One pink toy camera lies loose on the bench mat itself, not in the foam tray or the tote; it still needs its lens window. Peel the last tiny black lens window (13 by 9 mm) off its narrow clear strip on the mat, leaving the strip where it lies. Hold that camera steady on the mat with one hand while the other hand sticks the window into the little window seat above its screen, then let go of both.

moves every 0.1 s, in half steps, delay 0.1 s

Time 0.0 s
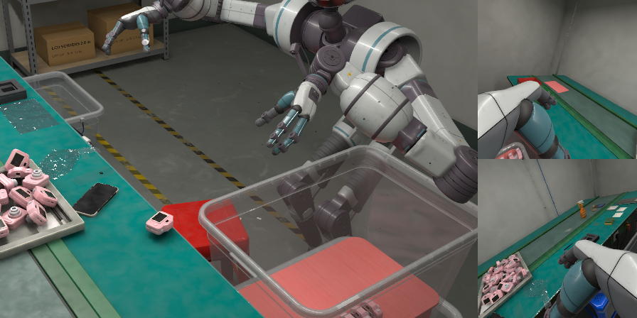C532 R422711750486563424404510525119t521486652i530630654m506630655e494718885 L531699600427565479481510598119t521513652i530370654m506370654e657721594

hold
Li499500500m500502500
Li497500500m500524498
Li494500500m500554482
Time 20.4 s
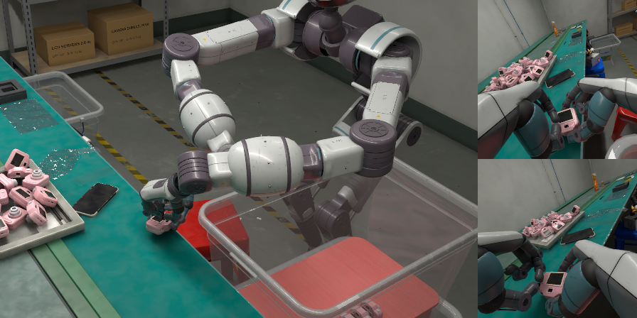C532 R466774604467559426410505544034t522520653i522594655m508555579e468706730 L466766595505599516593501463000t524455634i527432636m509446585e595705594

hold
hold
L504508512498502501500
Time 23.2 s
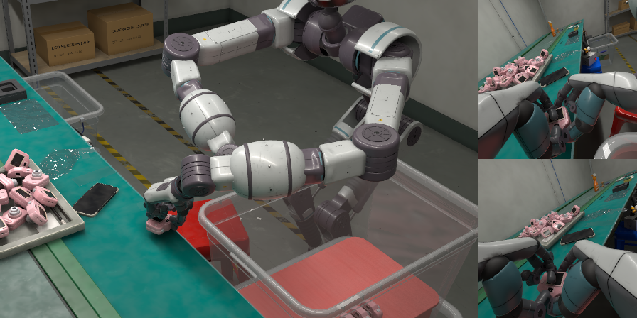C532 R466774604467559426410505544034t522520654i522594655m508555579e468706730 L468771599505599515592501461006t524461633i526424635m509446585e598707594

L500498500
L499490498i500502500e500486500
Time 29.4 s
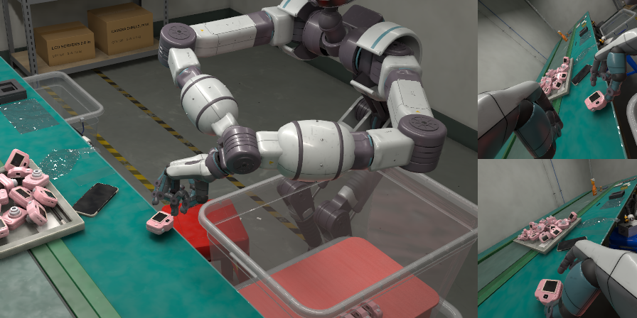C532 R470763612469564430410505544044t521514653i522602655m508554593e465699734 L476740570474595482590517460000t530446600i526440654m508446593e622697589

R510438512526500487500 L500500500
R509452508522500490500
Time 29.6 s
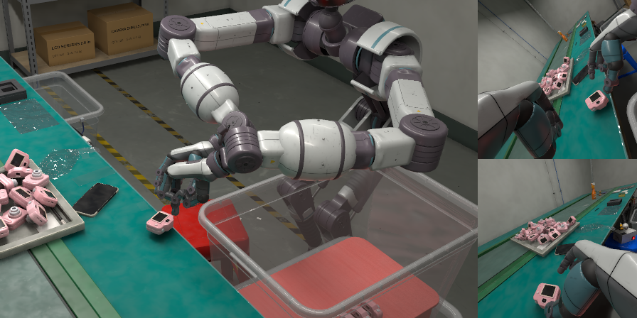C532 R471757614471569434410504544044t521514653i522602655m508555593e464694735 L477740570474595482590518460000t530446600i526440654m508446593e623696589

R505464506517500492500
R504476505511500494500
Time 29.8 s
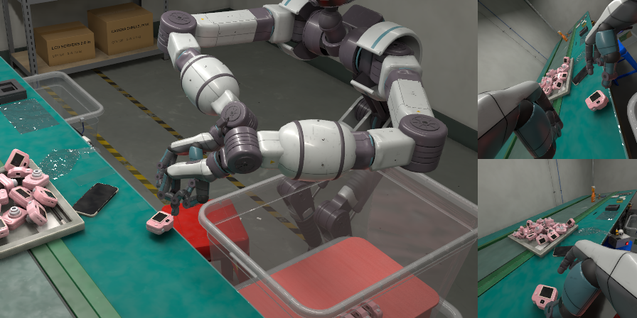C532 R472752615474576441411504545044t521514653i522602655m508555593e464689735 L476740570474595482590518460000t530446600i526440654m508446593e622697589

R500484503506500498500
hold
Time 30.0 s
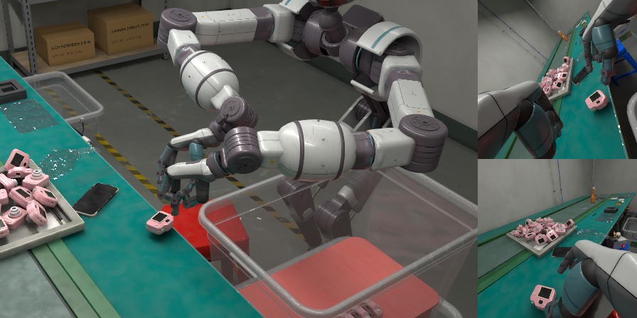C532 R473750616475579443411505545044t521514653i522602655m508555593e464687735 L476740570474595482590518460000t530446600i526440654m508446593e622697589

hold
hold
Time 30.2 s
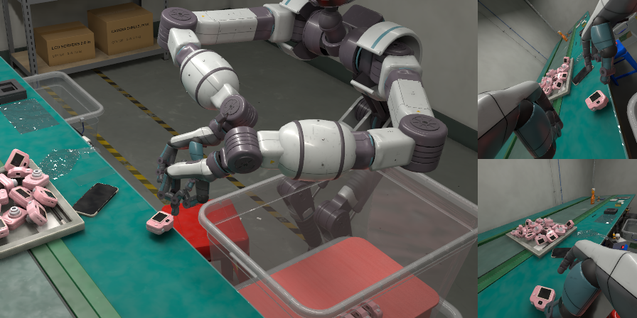C532 R473749616475579444411504545044t521514653i522602655m508555593e465686735 L477740570474595482590518460000t530446600i526440654m508446593e622697589

hold
hold
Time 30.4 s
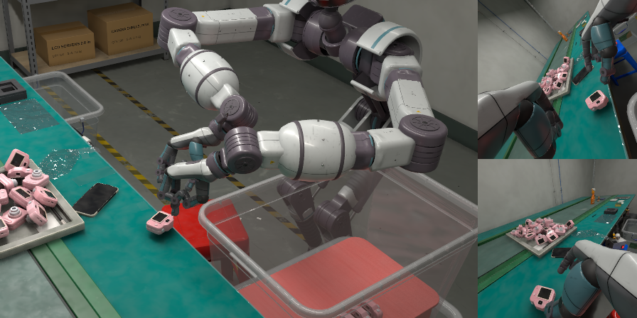C532 R473749616475579444411504545044t521514653i522602655m508555593e465687735 L476740570474595482590518460000t530446600i526440654m508446593e622697589

hold
hold
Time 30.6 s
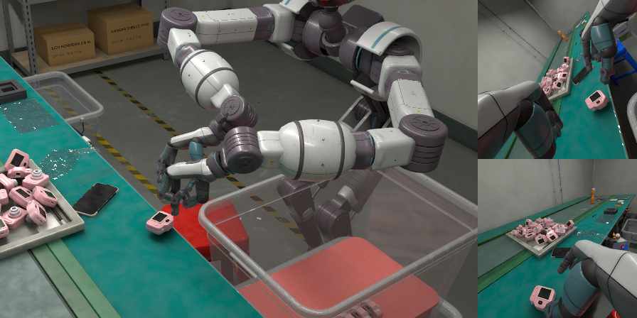C532 R473749616475579444411504545044t521514653i522602655m508555593e465687735 L477740570474595482590518460000t530446600i526440654m508446593e622697589

hold
hold
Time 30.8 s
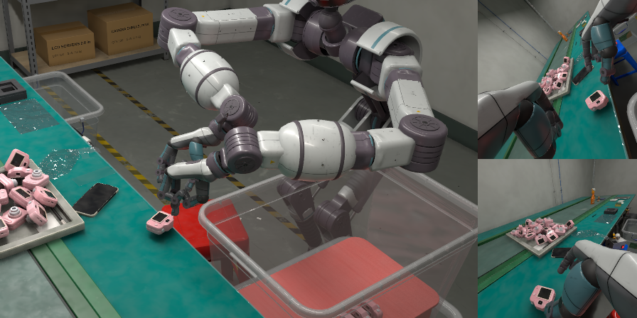C532 R473749616475579444411504545044t521514653i522602655m508555593e465687735 L477740570474595482590518460000t530446600i526440654m508446593e622697589

done
